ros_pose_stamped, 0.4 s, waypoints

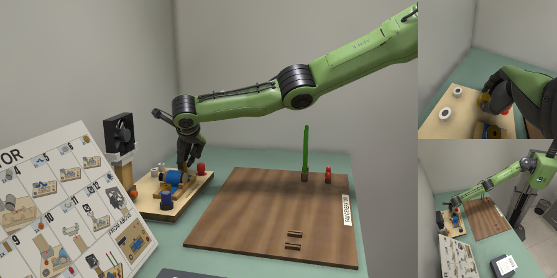R 350 -737 53, 12 -27 -96, -91 -40 0, 22, tips 14 27 124, 25 64 126, 6 64 124, -10 42 56. Base. Camera 998 148 428, -62 -74 -27, -76 65 -3
pose: {position: {x: 0.3501, y: -0.7371, z: 0.0531}, orientation: {x: 0.828, y: -0.540, z: 0.126, w: 0.080}}
gripper: {position: 0.0218}
thumb: {thumb_x: 0.0139, thumb_y: 0.0272, thumb_z: 0.1245}
index: {index_x: 0.0246, index_y: 0.0643, index_z: 0.1258}
middle: {middle_x: 0.0056, middle_y: 0.0637, middle_z: 0.1245}
ring: {ring_x: -0.0099, ring_y: 0.0420, ring_z: 0.0559}
base: {forward: 0.0000, left: 0.0000, turn_left: 0.000}

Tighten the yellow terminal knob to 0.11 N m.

pose: {position: {x: 0.3510, y: -0.7384, z: 0.0533}, orientation: {x: 0.872, y: -0.481, z: 0.079, w: 0.042}}
gripper: {position: 0.0320}
thumb: {thumb_x: 0.0150, thumb_y: 0.0233, thumb_z: 0.1245}
index: {index_x: 0.0236, index_y: 0.0706, index_z: 0.1259}
middle: {middle_x: 0.0056, middle_y: 0.0697, middle_z: 0.1255}
ring: {ring_x: -0.0099, ring_y: 0.0399, ring_z: 0.0619}
